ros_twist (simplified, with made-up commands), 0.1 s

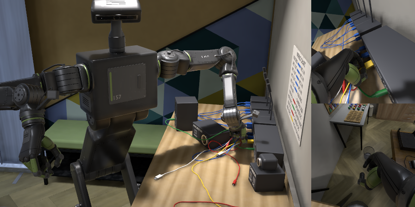R 423 -392 289, 28 46 -84, 60 -77 -22, 8, tips 18 31 106, 18 64 108, 6 44 74, -10 40 66, -21 39 60. L 209 557 28, 21 25 -95, 72 -69 -2, 0, tips 18 -36 106, 19 -52 108, 7 -43 72, -10 -40 65, -21 -39 58. Base. Camera 1278 -610 794, -80 50 -35, 53 85 0

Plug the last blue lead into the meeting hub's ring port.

right_twist: {linear: {x: -0.004, y: 0.001, z: 0.002}, angular: {x: 0.00, y: 0.00, z: 0.00}}
right_gripper: {position: 0.008}
right_thumb: {thumb_x: 0.000, thumb_y: 0.000, thumb_z: 0.000}
right_index: {index_x: 0.000, index_y: 0.000, index_z: 0.000}
right_middle: {middle_x: 0.000, middle_y: 0.000, middle_z: 0.000}
right_ring: {ring_x: 0.000, ring_y: 0.000, ring_z: 0.000}
right_little: {little_x: 0.000, little_y: 0.000, little_z: 0.000}
left_twist: {linear: {x: -0.005, y: 0.004, z: 0.003}, angular: {x: 0.00, y: 0.00, z: 0.00}}
left_gripper: {position: 0.000}
left_thumb: {thumb_x: 0.000, thumb_y: 0.000, thumb_z: 0.000}
left_index: {index_x: 0.000, index_y: 0.000, index_z: 0.000}
left_middle: {middle_x: 0.000, middle_y: -0.001, middle_z: -0.014}
left_ring: {ring_x: 0.000, ring_y: 0.001, ring_z: -0.017}
left_little: {little_x: 0.000, little_y: 0.000, little_z: 0.000}
cmd_vel: {linear: {x: 0.000, y: 0.000}, angular: {z: 0.00}}
